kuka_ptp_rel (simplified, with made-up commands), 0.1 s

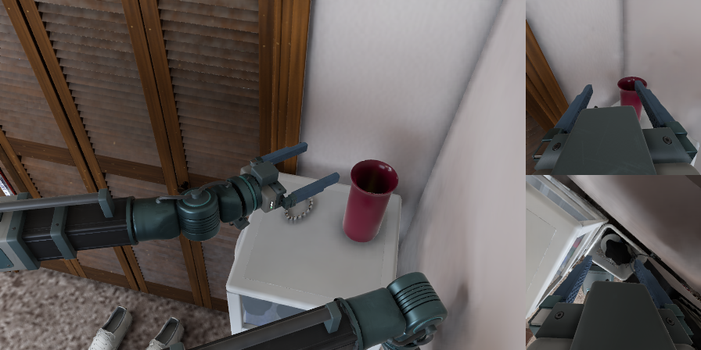R joints 0 153 189 0 -90 0, 793 -170 1098, 0 0 -100, 0 -100 0, 80. L joints -11 36 74 -76 -27 78, 780 133 1310, 96 26 -11, 26 -96 1, 80. Torso joints 848. Camera 506 -371 1929, 21 62 -76, 95 -32 0

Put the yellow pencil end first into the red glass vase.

L: PTP_REL {A1 -0.02, A2 -0.2, A3 -0.1, A4 -0.10, A5 -0.01, A6 0.09}
L: GRIP(80.0)
